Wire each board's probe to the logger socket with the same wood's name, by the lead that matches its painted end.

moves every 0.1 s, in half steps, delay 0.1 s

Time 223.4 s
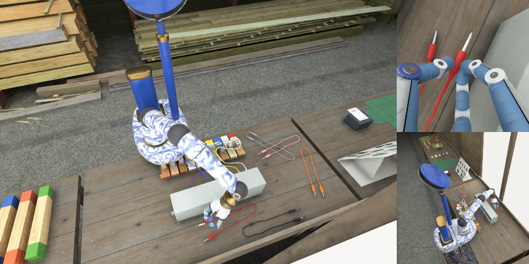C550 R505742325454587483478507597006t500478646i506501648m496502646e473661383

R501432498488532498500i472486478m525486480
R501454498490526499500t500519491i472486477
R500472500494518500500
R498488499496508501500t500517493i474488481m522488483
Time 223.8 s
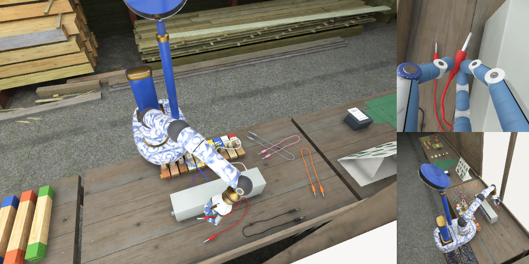C550 R505731325452587486496514599005t500478646i506501648m496502646e474659385

Rt500513494i478490485m518490487
hold
hold
hold
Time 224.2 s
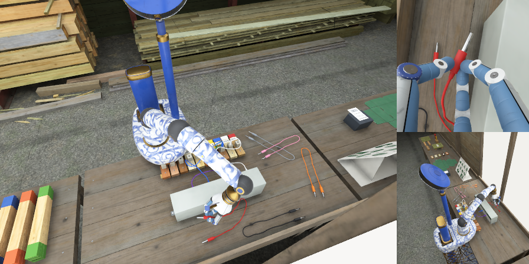C550 R504730325452586486498515599006t500478646i506501648m496502646e474659385

hold
hold
B499502500
B497508500
R501498502 B495517500
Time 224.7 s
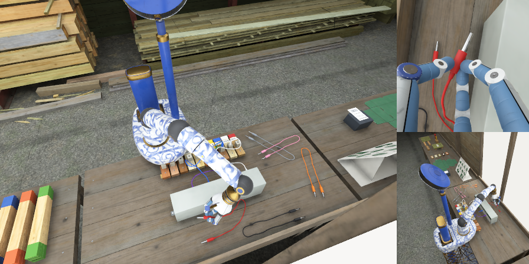C550 R505730325452586486498515599006t500478646i506501648m496502646e474659385

B492526501
B490531501
B490531500
B491528500
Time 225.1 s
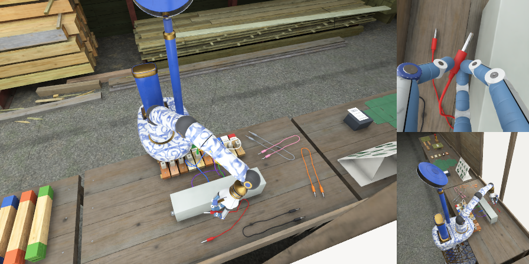C550 R514730332452586486498515599006t500478646i506501648m496502646e483659391

B493521500
B496512500
hold
R497500497
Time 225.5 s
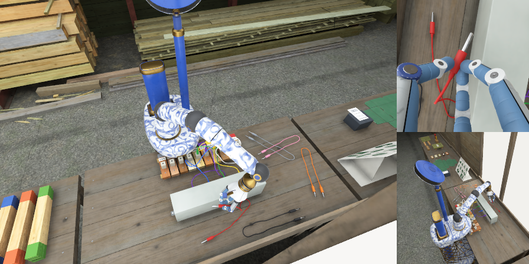C550 R522730338451586485498515599006t500478646i506501648m496502646e491659397

hold
hold
hold
hold
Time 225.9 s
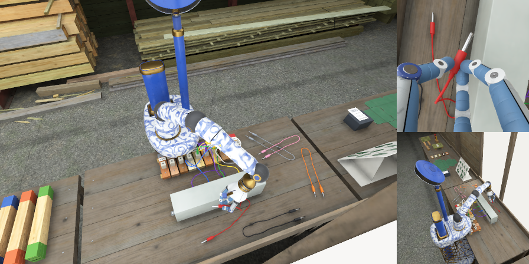C550 R522730337452586486498515599006t500478646i506501648m496502646e491659397

R504500528496510499500
R510502557490524499500
R514504579482538497500t500514494i477489484m520489486
R514506586478546497500t500516492i475488481m522488483
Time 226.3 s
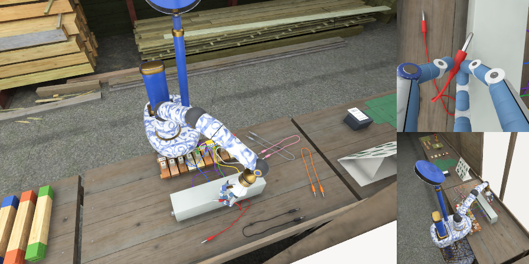C550 R523731345451586487510521597006t500478646i506501648m496502646e491656400

R512504583476550497500t500518492i473487479m524487481
R513504575474552496500t500519491i472486478m525486480
R512506564474552496500
R510506557475550494500
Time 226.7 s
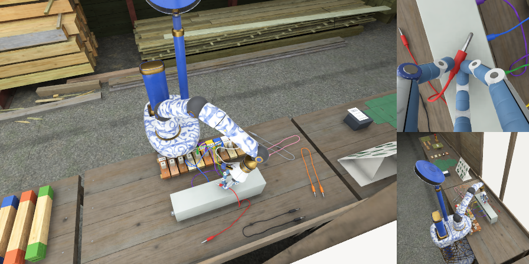C550 R526732363449585489545538581005t500479646i506501648m496502646e493649408

R509506553473550494500
R506506548472550496500
R508506542473550494500
R507506540473550494500
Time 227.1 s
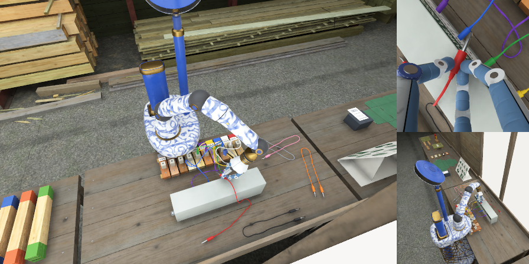C550 R527734374449585491572549549005t500479646i506501648m496502646e496645415

R505506537473550494500
R505506533471548493500
R505506531469548491500
R504506528471548491500
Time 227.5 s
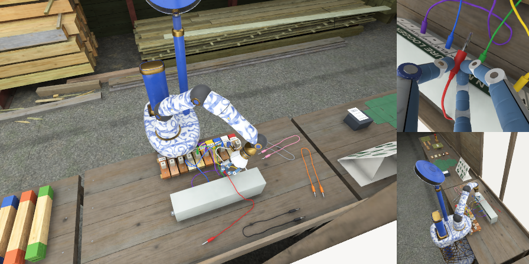C550 R529735382450586491586551508005t500479646i506501648m496502646e497643421

R505506526471548491500
R503506526470548489500
R503506524471548487500
R502506521472548487500
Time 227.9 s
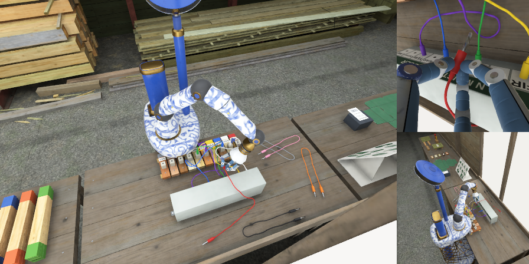C550 R530737388453588489585540465005t500479646i506501648m496502646e498640426

R502508520472548487500
R501508517471548487500
R502506515471546485500
R502506515472546483500
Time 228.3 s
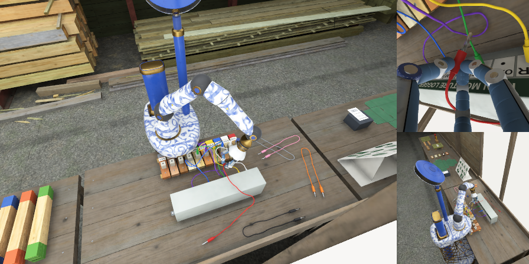C550 R530739392458590486568521430005t500479646i506501648m496502646e498638432

R500508513472548481500
R501508511474548482500
R499508510475546480500
R500510508475546478500
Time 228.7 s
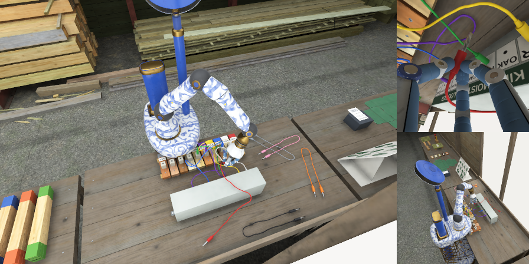C550 R531741395465592482539497408005t500479646i506501648m496502646e497635437

R500508506475546478500
R501510504476546476500
R500510506477546474500
R498508506479546473500
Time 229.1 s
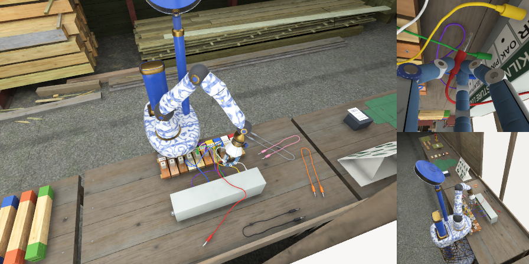C550 R531743396474593476502475403005t500479646i506501648m496502646e495633443

R498508506479544473500
R499510504480544471500
R501510504482544469500
R499510504483544468500
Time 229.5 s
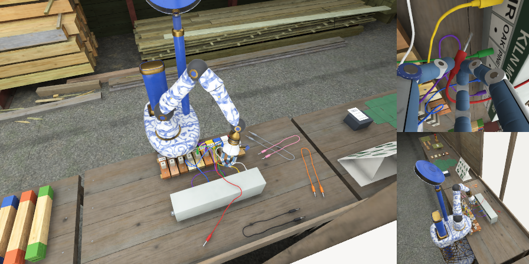C550 R531746397485594469464465414005t500479646i506501648m496502646e493631449

R499510504485544466500
R499510504486542464500
R499512504486542462500
R499512504489542461500
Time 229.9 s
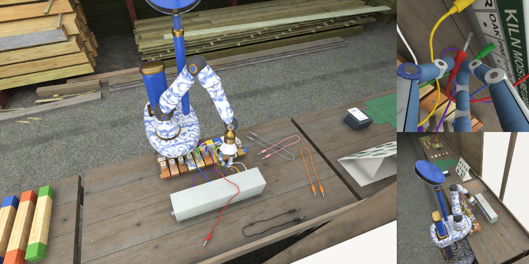C550 R532748397498592461429471435005t500479646i506501648m496502646e493630456

R499512502491540462500
R500514500491538462500
R502520499493530467500i472486477
R503526497497520476500
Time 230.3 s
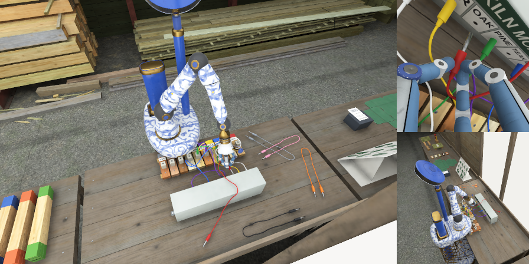C550 R532751397512588454408492461005t500479646i506501648m496502646e494632465

R503530489499510489500t500516493i474488481m522488483
R504528487t500513495i478490485m518490487
R504518493
Rt500513494
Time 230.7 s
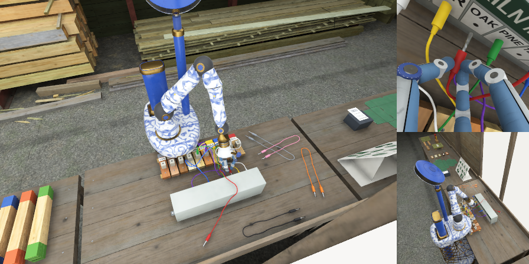C550 R533757395515587452405499468006t500478646i506501648m496502646e500636466

hold
R500498500499500498500
hold
R498500499500500500500
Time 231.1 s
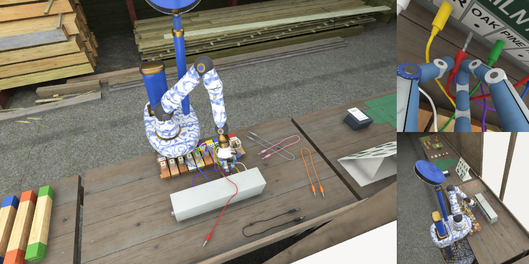C550 R533758395516586452405499467006t500478646i506501648m496502646e501637466

hold
hold
R502498494500504500500
R504498487500506500500
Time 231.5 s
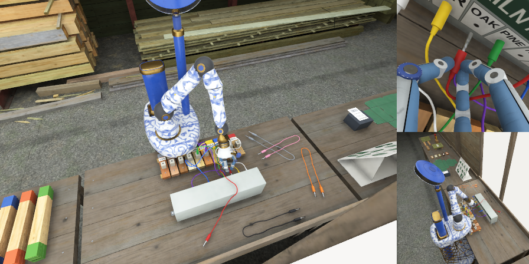C550 R533758395516586452405499468006t500478646i506501648m496502646e501637466

R505500485
R504500487
R503500489
R503500490
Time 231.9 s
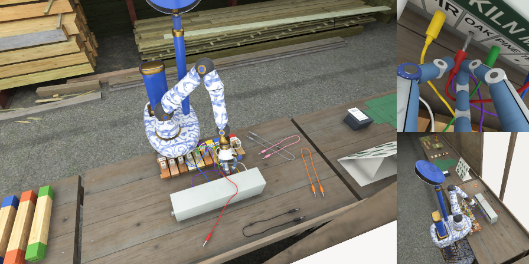C550 R534757392514586452405499470006t500478646i506501648m496502646e502638464

hold
hold
R500498500
hold
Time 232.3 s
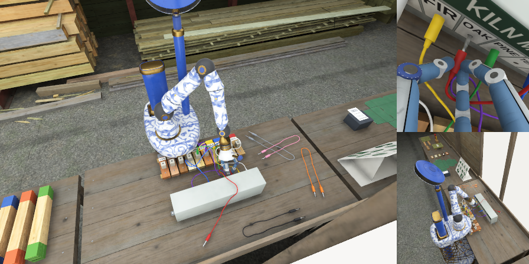C550 R535758391515586452405499470006t500478646i506501648m496502646e502638463

Rt500516493i475488482m521488484
R502500492t500522489i469485474m527485476
R505500485i468484472m528484475
R504500480t500522488
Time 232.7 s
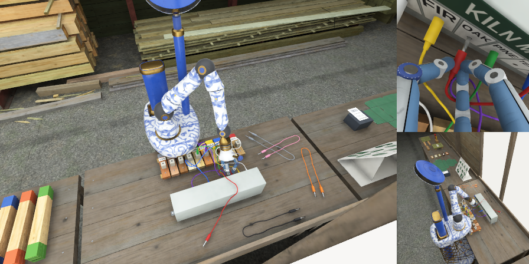C550 R535757390515586452405499470005t500479646i506501648m496502646e502638462

R506500479
R506500479t500525486i465482467m531483470
R504500480t500528484i463481463m534481466
R504500478t500530482i461479458m537479461
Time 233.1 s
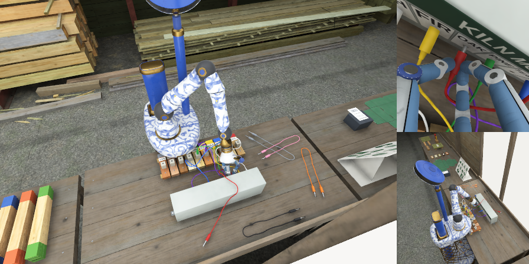C550 R536757387514587452405499469004t500480645i505501647m495502646e503638459

R505500476
hold
hold
hold
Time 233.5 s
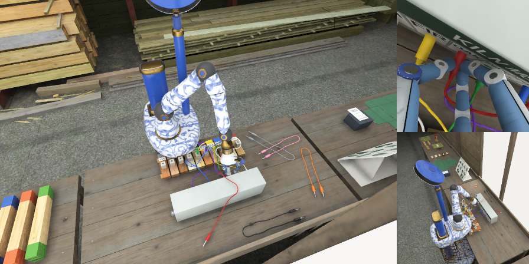C550 R537757385515587452405499469004t500480645i505501647m495502646e503638456

R501502490
hold
R499500496
R499500504
hold
R498500501t500527484i463480462m535480465
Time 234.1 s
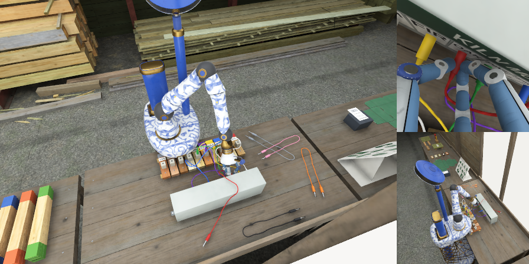C550 R537757385515586452405499470004t500480645i505501647m496502646e503638457

R498500501t500528483i462480460m536480463
Rt500530482i461479458m537480461
Rt500512493i473486476m524487479
Rt500483499i506505499m494504500
Rt500485498
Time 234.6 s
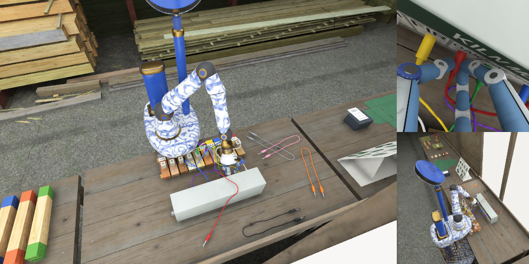C550 R537757385515586452405499470005t500478645i506500647m496501646e503638457

Rt500484498i504506500
Rt500487500
R500500500t500495503
Rt500500503
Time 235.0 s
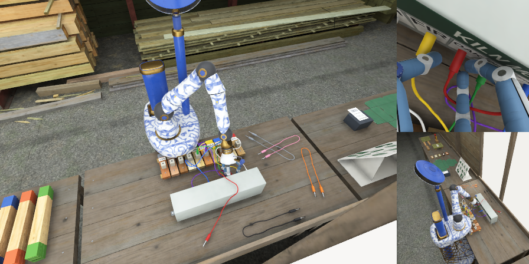C550 R536757385515586452405499470027t500458644i510506647m490506646e503638458

hold
hold
hold
hold
R493474508
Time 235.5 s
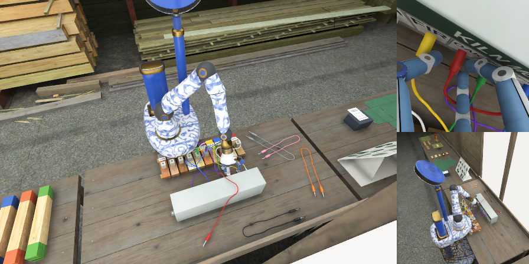C550 R536757385515586452405499470026t500461646i510506647m490506646e503638458

R489444515
R484416510
R481400494500504500500
R475404465500516500500
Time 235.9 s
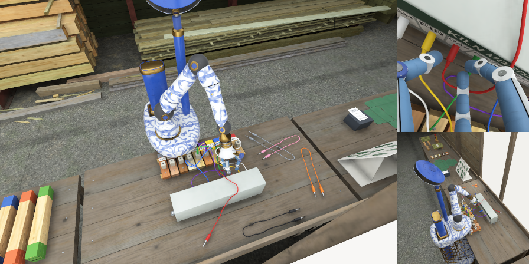C550 R534743387515586452405500470026t500461646i510506647m490506646e494631461

R470420434498530499500
R467448410498536499500e497496468
R460474398499538498500e518510453
R453490392499538498500
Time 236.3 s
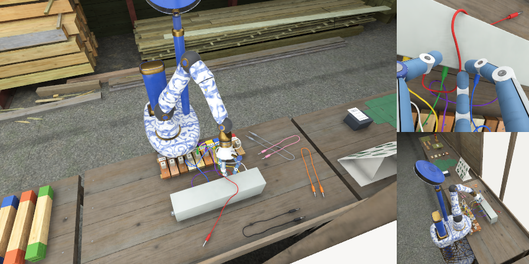C550 R527729372505586450400501491026t500461646i510506647m490506646e486626458

R455498392499536498500
R455500394499534498500
R453500392499534498500
R455502392499534498500
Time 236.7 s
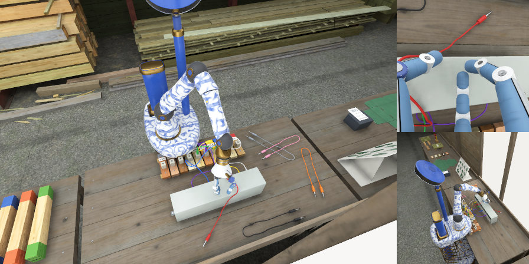C550 R516728348493586450402503519026t500461646i510506647m490506646e493631445

R457510395499534498500
R459530402499534498500
R463556414499532498500
R473584437498520499500
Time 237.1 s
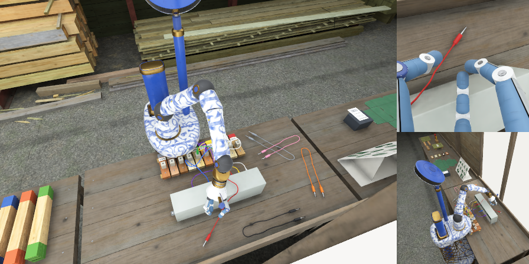C550 R507733326481587454410504544026t500461646i510506647m490506646e500642428

R483600459498510499500
R490594478
R495580488
R499558496
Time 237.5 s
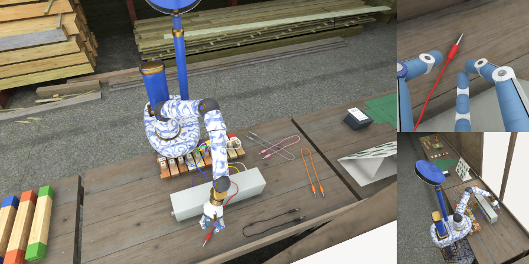C550 R503755317478587455414504551026t500461646i510506647m490506646e506659413

R499538498
R499520502
hold
hold
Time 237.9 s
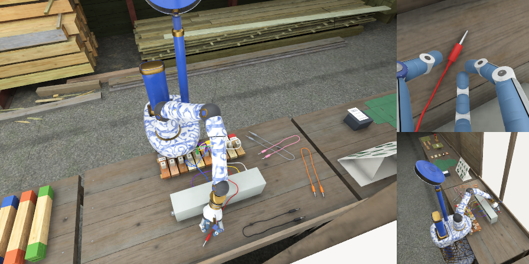C550 R503760317478587455414504550026t500461646i510506647m490506646e507662412

hold
R498518491501504498500t500502500i498498500m502499500
R497538482501508498500t500504500i496497500m504498500
R495542482501508498500
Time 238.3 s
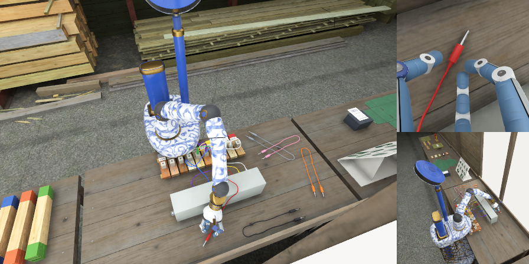C550 R503763316478587456415505552024t500462646i509505647m491505646e507663411

R497534489t500504500i495497499m504498500
R497524495499502498500t500504500i496498499m504498500
R499516498t500504501i497499500
Rt500504500
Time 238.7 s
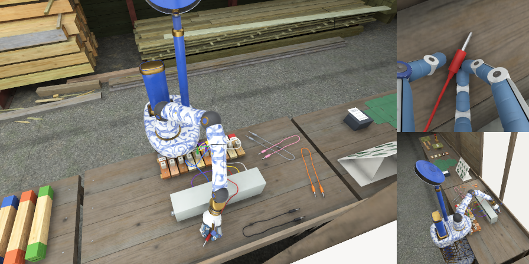C550 R502769313477587456417506555015t500467646i508502648m496502646e507670407

Rt500504500
R500506500t500505500i494499498
Rt500505500
Rt500505500
Rt500506500
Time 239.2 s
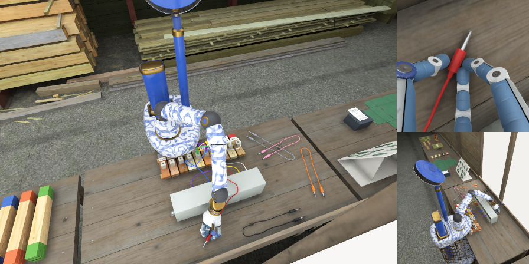C550 R503770313478587456417507555012t500471647i509503649m498502645e507670407

Rt500506500
Rt500506500
Rt500505498i489496495m503497498
Rt500512495i480491488m512492492
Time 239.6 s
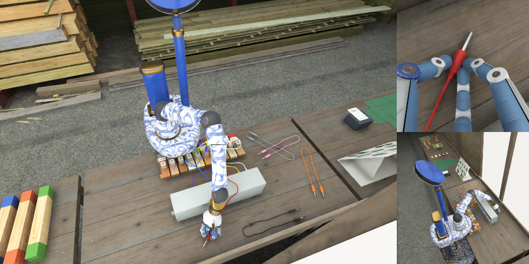C550 R503769313478587456417507555010t500475648i509503649m497502646e507670407

Rt500519491i472486480m520488484
Rt500520490i470485476m523487481
Rt500520490m523487481
hold
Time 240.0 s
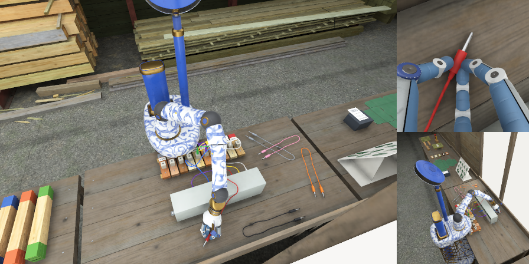C550 R503770313478587456417507555006t500477646i507501648m498501645e507670407

hold
R502480507505496506500
R507452512507490512500t500519491
R511420518510476524500t500517492i473488480m520489484
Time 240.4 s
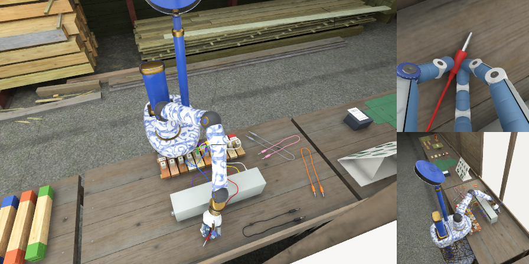C550 R503768314477587457416505554005t500478646i507501648m498501645e507669408

R512404522513466533500t500513495i477490485m516491489e498452533
R511396524516462538500t500515494i475489482m518489486
R513394527516460538500t500517492i472487479m521488483
R517402532516460538500t500520491i470486477m523487481
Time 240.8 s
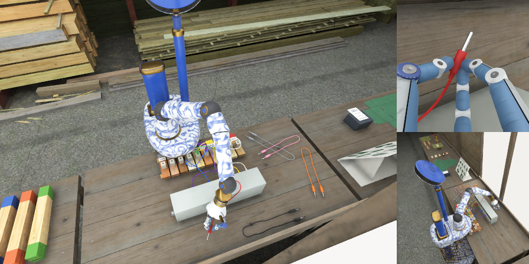C550 R505749318468585458407482533006t500477646i507501648m498501645e507659415

R519412541517460541500
R524426551517460541500
R528442561515462540500t500519491
R532456572515462540500
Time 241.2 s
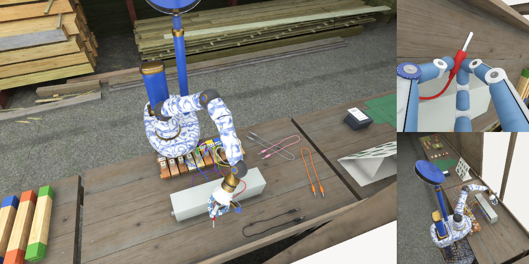C550 R509730327458579456412453500005t500478646i507501648m498501645e507651425

R536468582518460539500
R539480591516460538500
R543490601515460540500
R545494606515462540500
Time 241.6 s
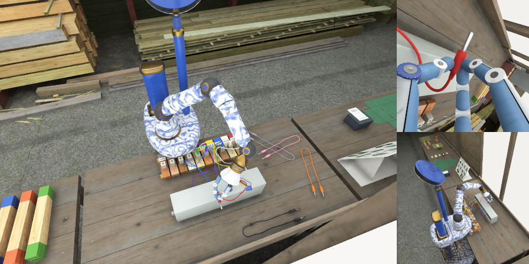C550 R516722345451571449433432470005t500478646i507501648m498501645e508646440

R547498608518462539500
R547500608518460539500
R545498608516460538500
R545496608516462538500
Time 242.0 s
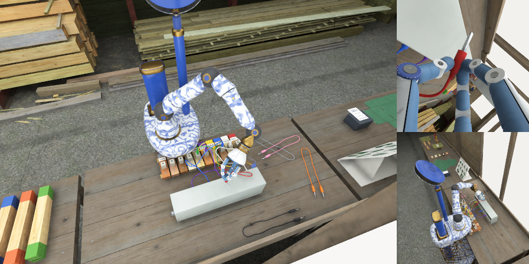C550 R526721368448562441469422446005t500478646i507501648m498501645e508644455

R547496608516462538500
R544496610515462540500
R544494610516462538500
R545492608516462538500
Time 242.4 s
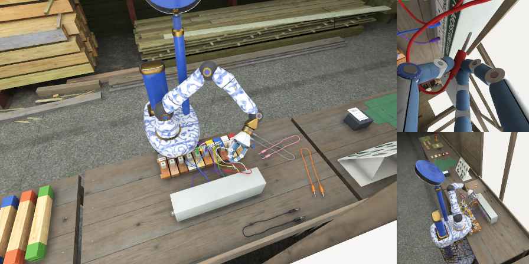C550 R535720392450553432510425434005t500478646i507501648m498501645e506643468

R545492608516462538500
R542492603516462538500
R540490596516462538500
R535490586516462538500
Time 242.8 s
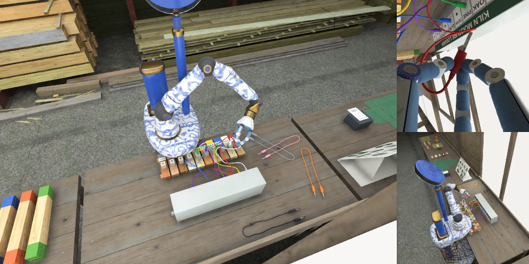C550 R545718416457548423550442436005t500478646i507501648m498501645e505644477

R531490578516462538500
R526488566514462536500
R521490554516462536500t500516492i473488480m520488484
R516498543516462538500t500514494i475489483m518490487
